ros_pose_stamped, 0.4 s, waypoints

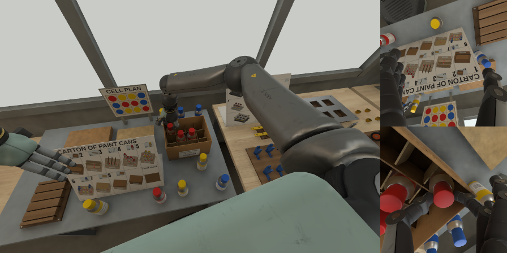R 647 -88 147, 12 7 -99, 79 59 14, 28, tips 0 -24 144, 23 78 145, 0 21 146, -23 78 145. L 439 341 375, -1 0 -100, 50 86 -1, 126, tips 0 76 145, 23 -74 147, 0 -74 147, -23 -74 147. Base. Camera 126 -23 803, 57 -21 -79, -34 -94 0
right_pose: {position: {x: 0.6471, y: -0.0879, z: 0.1469}, orientation: {x: 0.447, y: 0.892, z: 0.059, w: 0.040}}
right_gripper: {position: 0.0275}
right_thumb: {thumb_x: 0.0000, thumb_y: -0.0239, thumb_z: 0.1443}
right_index: {index_x: 0.0230, index_y: 0.0785, index_z: 0.1450}
right_middle: {middle_x: 0.0000, middle_y: 0.0213, middle_z: 0.1463}
right_ring: {ring_x: -0.0230, ring_y: 0.0777, ring_z: 0.1453}
left_pose: {position: {x: 0.4394, y: 0.3409, z: 0.3747}, orientation: {x: -0.261, y: -0.965, z: 0.003, w: 0.005}}
left_gripper: {position: 0.1261}
left_thumb: {thumb_x: 0.0000, thumb_y: 0.0757, thumb_z: 0.1449}
left_index: {index_x: 0.0230, index_y: -0.0740, index_z: 0.1466}
left_middle: {middle_x: 0.0000, middle_y: -0.0740, middle_z: 0.1465}
left_ring: {ring_x: -0.0230, ring_y: -0.0740, ring_z: 0.1465}
base: {forward: 0.0000, left: 0.0000, turn_left: 0.000}

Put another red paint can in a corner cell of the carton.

right_pose: {position: {x: 0.6469, y: -0.0881, z: 0.1465}, orientation: {x: 0.447, y: 0.891, z: 0.061, w: 0.041}}
right_gripper: {position: 0.0304}
right_thumb: {thumb_x: 0.0000, thumb_y: -0.0260, thumb_z: 0.1443}
right_index: {index_x: 0.0230, index_y: 0.0787, index_z: 0.1449}
right_middle: {middle_x: 0.0000, middle_y: 0.0225, middle_z: 0.1463}
right_ring: {ring_x: -0.0230, ring_y: 0.0782, ring_z: 0.1447}
left_pose: {position: {x: 0.4401, y: 0.3404, z: 0.3744}, orientation: {x: -0.261, y: -0.965, z: 0.003, w: 0.005}}
base: {forward: -0.0001, left: -0.0001, turn_left: 0.000}
